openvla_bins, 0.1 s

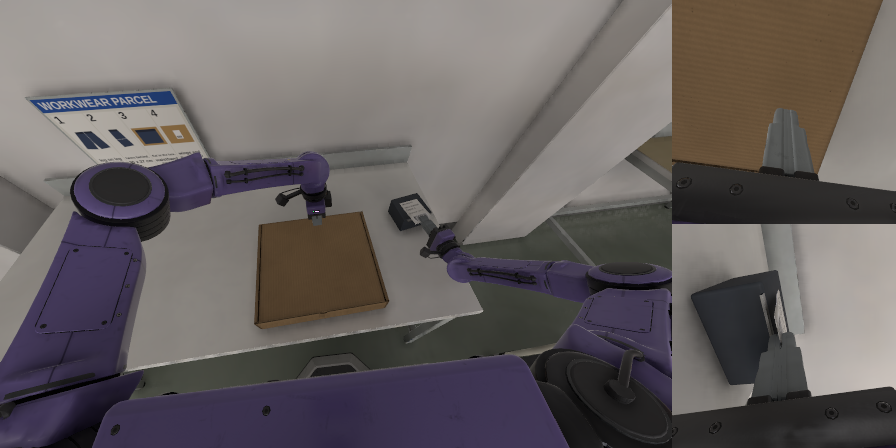R 319 -15 817, -32 -71 63, -4 -66 -75, 0. L -59 -10 703, 0 58 81, -15 -81 57, 0. Base. Head -6 54. Camera 742, 0 -58 -81

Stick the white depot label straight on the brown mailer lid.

128 127 126 126 129 128 0 128 128 128 128 128 128 1 128 128 128 128 128
